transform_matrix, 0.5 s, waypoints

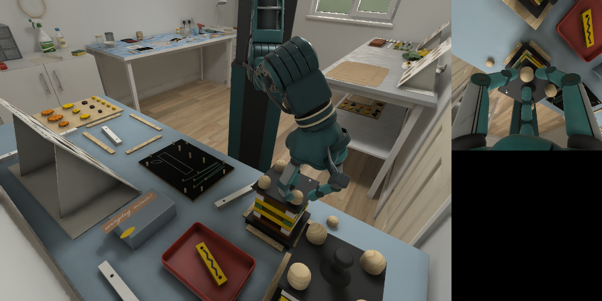R 537 154 170, -6 -2 -100, -25 -97 4, 35, tips 0 -26 152, 23 13 152, -22 13 152. Base. Camera 900 75 501, -80 -16 -58, -23 97 3
matrix: 0.966 -0.252 -0.056 0.537 -0.253 -0.967 -0.024 0.154 -0.048 0.037 -0.998 0.170; gripper: 0.035; thumb: 0.000 -0.026 0.152; index: 0.023 0.013 0.152; middle: -0.022 0.013 0.152
base: 0.000 0.000 0.000

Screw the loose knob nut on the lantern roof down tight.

matrix: 0.888 0.445 -0.113 0.538 0.444 -0.895 -0.038 0.154 -0.118 -0.016 -0.993 0.168
